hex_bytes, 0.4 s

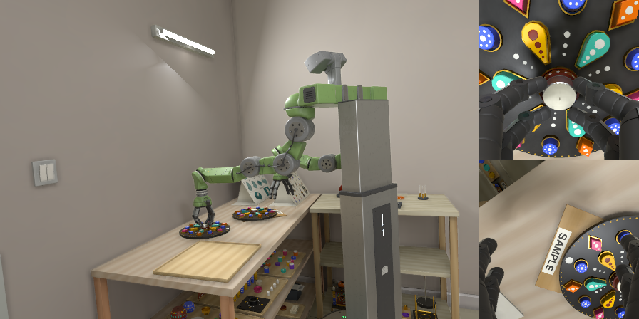R 225 378 1966, 0 100 0, -80 0 -60, 126, tips 18 -74 147, 18 74 147, -18 74 147, -18 -74 147. L -221 453 1727, 0 100 0, -89 0 -45, 26, tips 19 21 146, 18 -21 146, -18 -16 145, -18 18 145. Base. Camera 497, -1 7 100, 100 7 0

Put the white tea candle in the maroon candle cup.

80080080080080080000080080080080080080080080080080080080081880B62C8008008006187FC93F8108006B78108006B181980093D818800800800
